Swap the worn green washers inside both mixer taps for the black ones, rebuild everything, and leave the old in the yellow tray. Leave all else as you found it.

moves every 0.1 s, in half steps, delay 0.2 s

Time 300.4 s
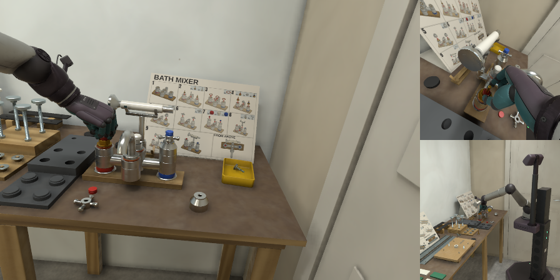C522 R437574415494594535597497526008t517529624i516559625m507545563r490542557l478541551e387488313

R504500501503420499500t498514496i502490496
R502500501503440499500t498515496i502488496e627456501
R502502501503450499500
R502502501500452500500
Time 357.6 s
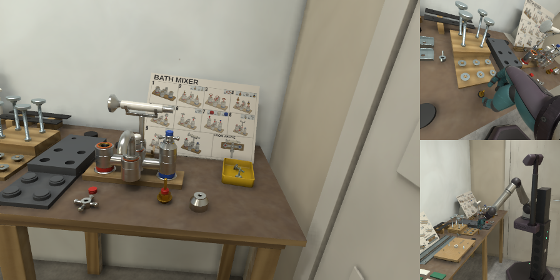C522 R355589383483597519564496577017t515524624i516570626m506543574r490540566l479539560e393479304

hold
R504514508t500505500i500495500
R505528517
R505538521t500505500i500494500
R505536517t500503499i500496499
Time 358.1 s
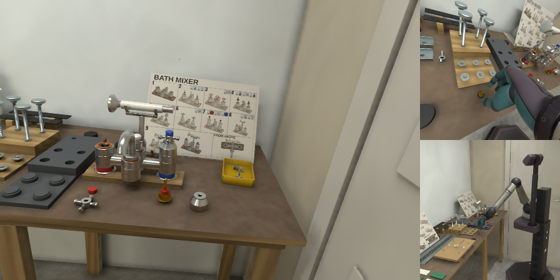C522 R355591384483597519564496577012t515528624i516566626m506543574r490540566l479539560e392480305

R504528508t500507498i500492498m500500498r500500498l500500498
R504520501t500501500i500498500m501500500r499500500l500499500
Rt500503499i500495499m500500499r500500499l500500499
Rt501507498i501493498m500500497r500500497l500500498
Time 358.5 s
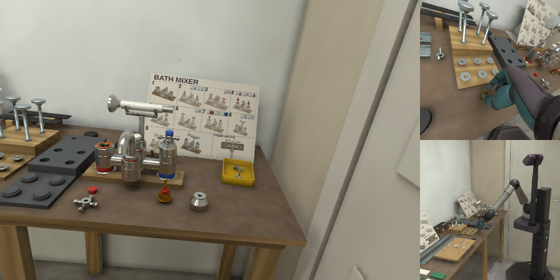C522 R356596386483597519564496577003t515533623i516560625m506543573r490540565l479539559e389483307

Rt500498501i500503501m500500501r500500501l500500501
Rm500500502
Rr500500502
Ri499502500
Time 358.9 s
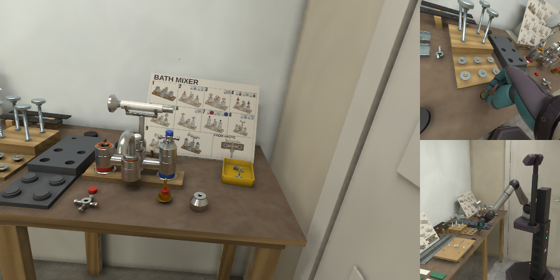C522 R356596386483597519564496577004t515533624i516561625m506543573r490540565l479539559e388483307

Rt500506500i500494500
Ri500494500
Rt500506500i501494500
Rt500505500i501494500
Rt500505500i501494500
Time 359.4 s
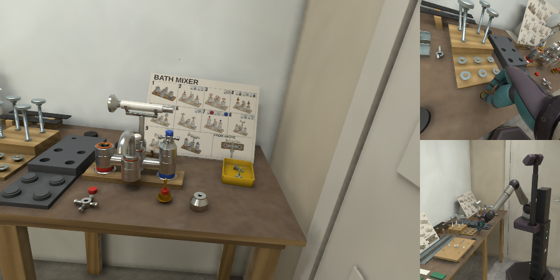C522 R356597386483597519564496577000t515536624i516557626m506543574r490540566l479539560e388483307

Rt500502499i500496498
Rt501507497i501493497m500500498r500501499l500500498
Rt501511496i502490496m500500497r500500497l501500497
R500494500t501511496m500500497
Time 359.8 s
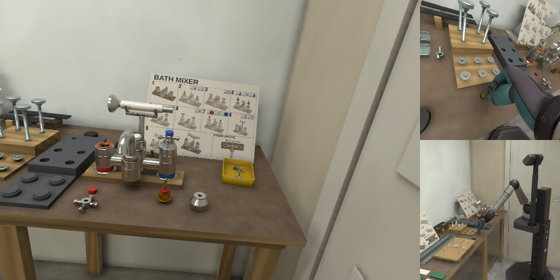C522 R356596386483597519564496577000t515537625i516554626m506543574r490540566l479539560e388483307

R504470499i502489496m500500497r500500497l501501497
R514442503t501511496m500500497r500500497
R546422508m500500497r500500497l500500498
R580414514m500500497r500500497l500500498
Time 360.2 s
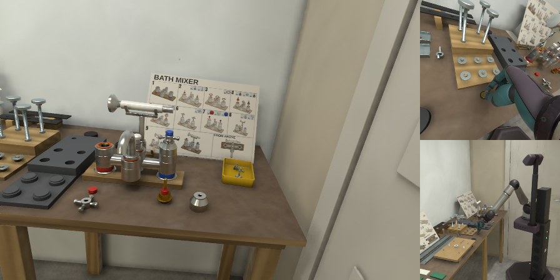C522 R356595386483597519564496577000t515539624i517554626m506544570r490540562l479540556e390482306

R612418520i502488496m500500497l500500498
R627422524m500500497r500501497l500501498
R636426525t502511497m500500497l500501498
R639428526
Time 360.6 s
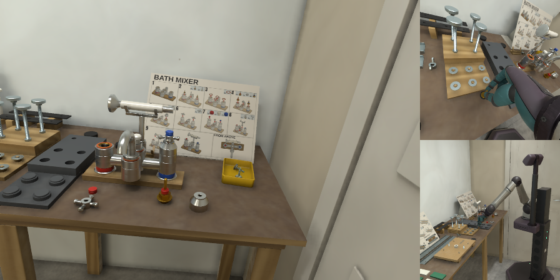C522 R368582389483597519564496577000t515539624i517554626m506544566r490540559l479540553e403474302

R641434529m500501498r499501499l500501499
R642440531
R644450536
R647462540r500502499
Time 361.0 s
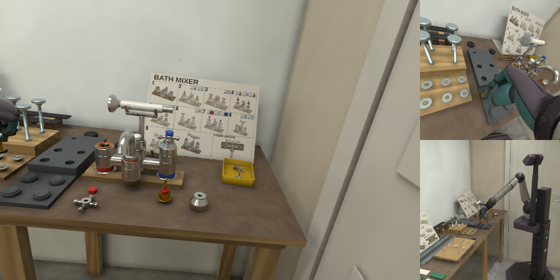C522 R389571393482597519563496577000t515539624i518554626m506544563r490541557l478541551e416468298

R648474544
R648486548
R646498556
R636508565
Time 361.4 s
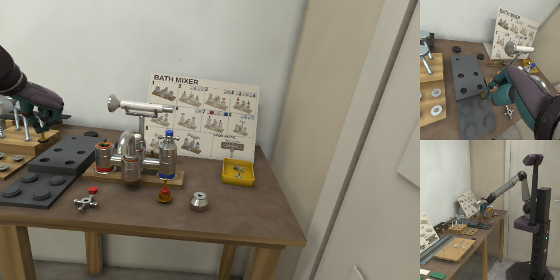C522 R411566400482597519563496577000t515539624i518554626m506545563r490543556l478542551e423467297

R612520572t503511496
R587528573
R553524553
R527514531
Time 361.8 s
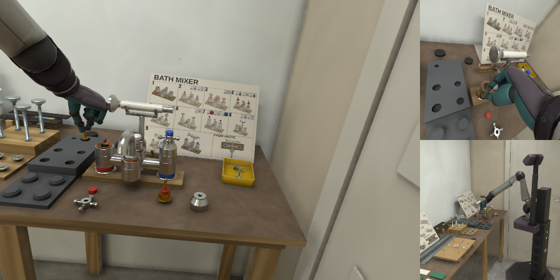C522 R431567410482597519563496577000t515539624i518554626m506545563r490543556l478542551e426469306

hold
R504500501
hold
hold
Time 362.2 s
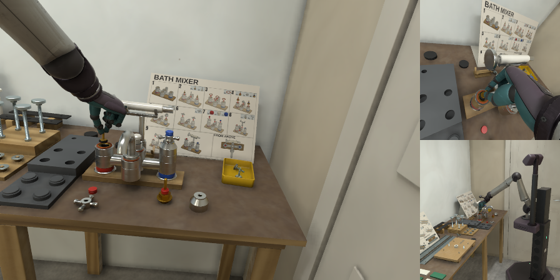C522 R436570416483597519564496577000t516539624i518554626m506545563r490543556l478542551e427471310

R502502494
R503506492
R503512491
R503518492
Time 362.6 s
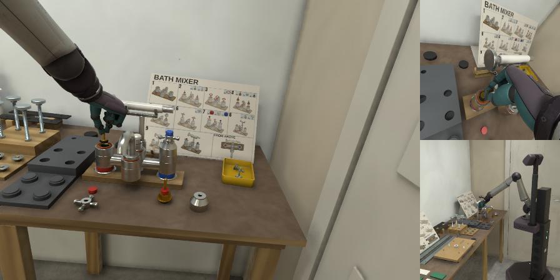C522 R436570416483597519564496577000t516539624i518554626m506545563r490543556l478542551e427471311

R502524494
R501526496
R501524496
R503524497
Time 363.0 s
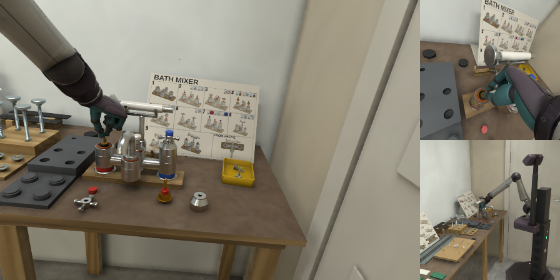C522 R437573415483597519564496577000t516539624i518554626m506545563r490543556l478542551e425471312

R501520498
R501516498
Rt504511496
R501504496
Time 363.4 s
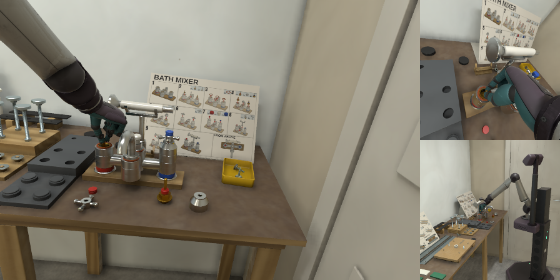C522 R437577415483597519564496577000t516539624i518554626m506545563r490543556l478542551e423473314

hold
hold
hold
hold
